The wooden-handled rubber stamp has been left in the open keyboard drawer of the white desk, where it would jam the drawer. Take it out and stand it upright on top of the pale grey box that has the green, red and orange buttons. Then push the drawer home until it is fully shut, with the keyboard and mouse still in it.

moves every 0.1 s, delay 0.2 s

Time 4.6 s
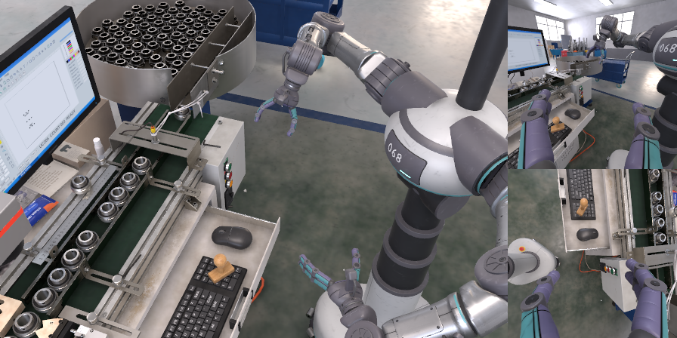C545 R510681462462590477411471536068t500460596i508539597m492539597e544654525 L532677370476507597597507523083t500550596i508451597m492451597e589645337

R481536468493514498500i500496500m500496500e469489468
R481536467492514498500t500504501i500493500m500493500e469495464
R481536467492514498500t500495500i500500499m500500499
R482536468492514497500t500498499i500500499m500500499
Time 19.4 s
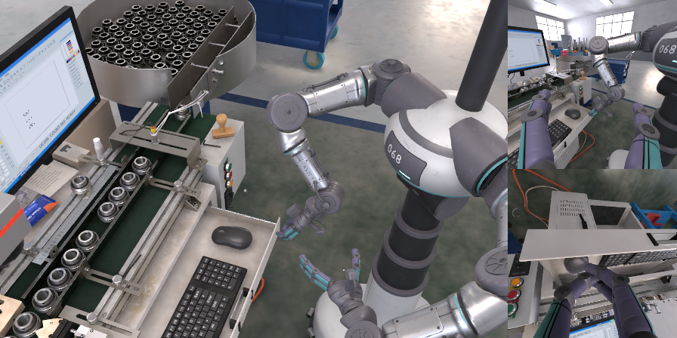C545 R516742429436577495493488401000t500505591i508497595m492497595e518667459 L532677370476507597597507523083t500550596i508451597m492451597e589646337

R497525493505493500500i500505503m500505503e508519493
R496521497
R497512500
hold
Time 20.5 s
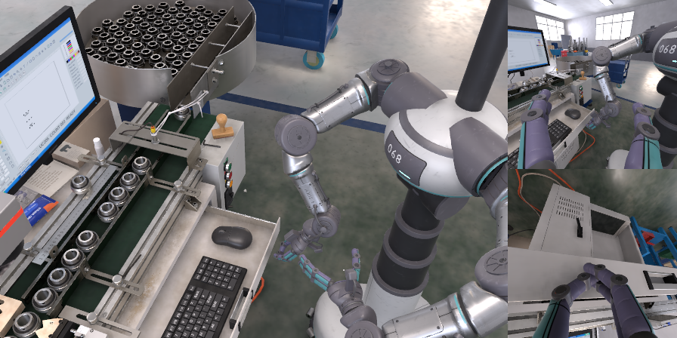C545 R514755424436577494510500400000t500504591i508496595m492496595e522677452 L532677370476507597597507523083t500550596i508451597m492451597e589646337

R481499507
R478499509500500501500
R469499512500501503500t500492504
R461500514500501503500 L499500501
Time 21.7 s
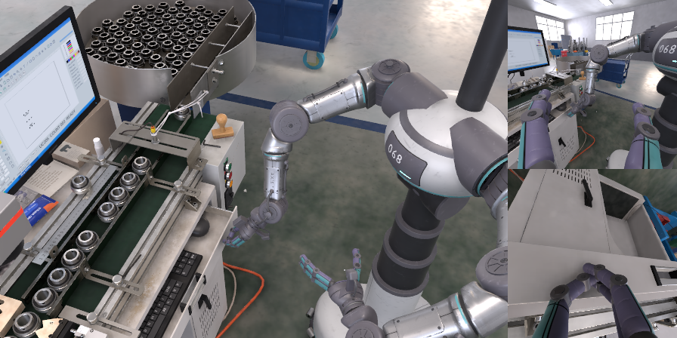C545 R479756437431572493510500400000t500504590i508496595m492497595e519675462 L533677370476507597597507523083t500550596i508451597m492451597e589645337

R475499510i500507504
R480498508
R483498507m500507504
R485498506t500492503i500508503
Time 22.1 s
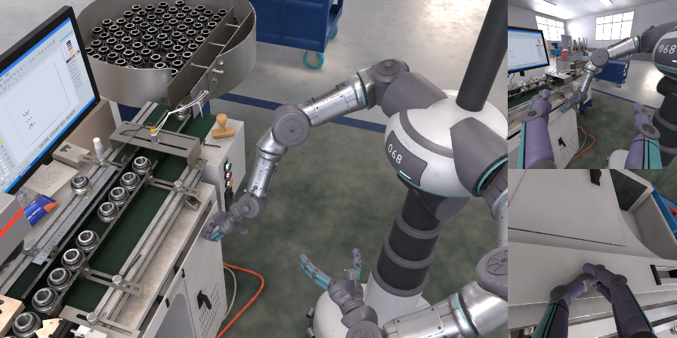C545 R467756441429570493509500400000t500504590i508496595m492497595e520679463 L533677370476507597597507523083t500550596i508451597m492451597e589645337

R489498504m500507504
R491498504
Rt500493503i500508504
Rm500507505
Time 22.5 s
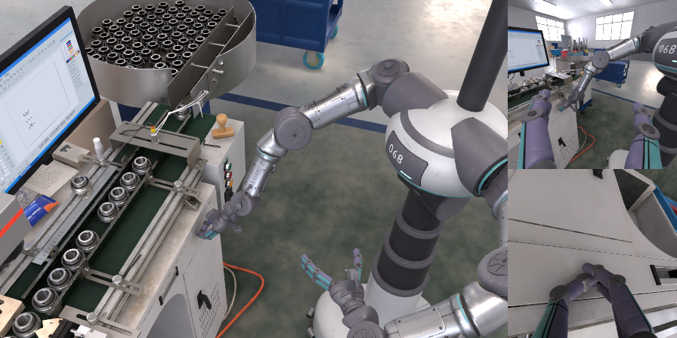C545 R463756442429570493510500400000t500503590i508495595m492496594e521681462 L533677370476507597597508523083t500550596i508451597m492451597e589645337

hold
hold
R499497502t500492503i500510505m500509506
R508495499t500478507i500524508m500523509
R522491493t500459507i500542506m500541506
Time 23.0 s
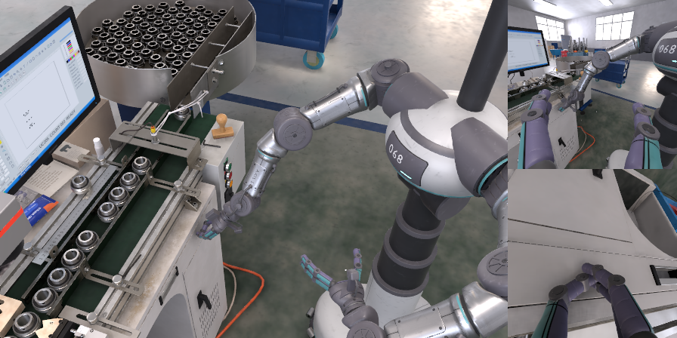C545 R463756442429570493510500400000t500503590i508495596m492496595e521681462 L533677370476507597597508523083t500550596i508451597m492451597e589645337

R534485488t500450503i500551500m500545500
R534476488i500536494m500535494
R528472490t500480496e493472506 L500499500
R520476493t500492498
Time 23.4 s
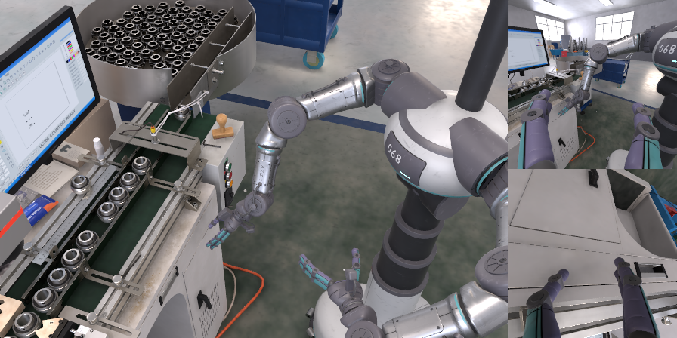C545 R473751439429570494509500400064t500461598i508537602m492536602e518674464 L532677370476507597597507523083t500550596i508451597m492451597e589645337

R513484495t500497500
R507492498m500501500
Rt500501500
Rt500501500
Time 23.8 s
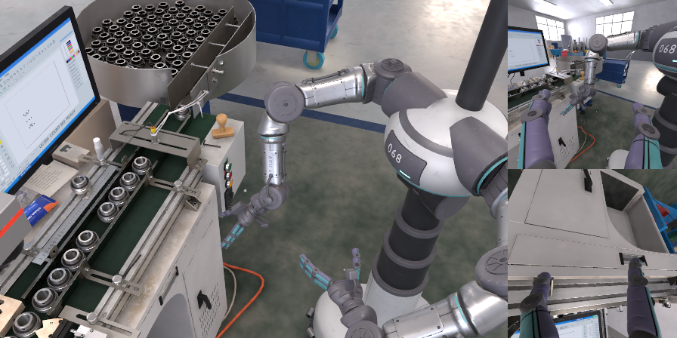C545 R481742436428570493509500400083t500448595i508546599m492550597e516664466 L532677370476507597597507523083t500550596i508451597m492451597e589645337

Rm500499500
Rt500500501
Ri500503498
Ri500503498
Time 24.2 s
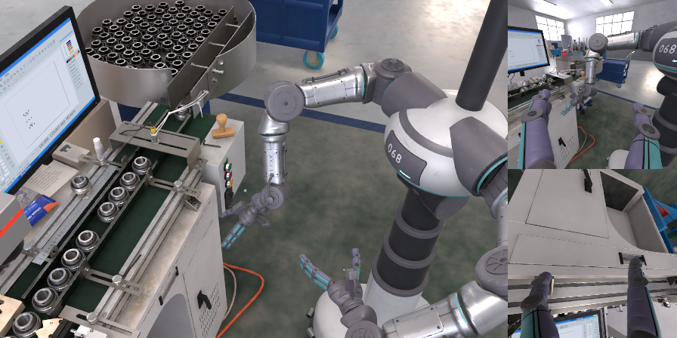C545 R481742436428570494509500400083t500449595i508546599m492549598e516663466 L532677370476507597597507523083t500550596i508451597m492451597e589645337

Rt500501500i500503498m500502498
Rt500501500i500503498m500503498
Ri500503498m500503498
Ri500503498m500503498
Ri500503498m500503498
Ri500503497
Rm500503497
Ri500503498
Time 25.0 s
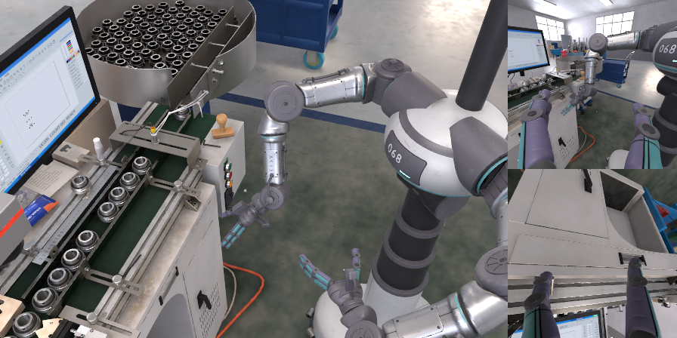C545 R481742436428570494509500400083t500450596i508546599m492546599e516663466 L532677370476507597597507523083t500550596i508451597m492451597e589645337

Rm500503498
hold
hold
hold
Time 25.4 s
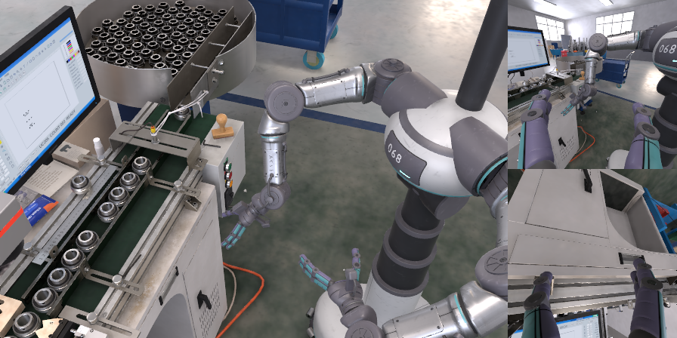C545 R481742436428570494509500400083t500450596i508549597m492548597e516663466 L532677370476507597597507523083t500550596i508451597m492451597e589645337

done
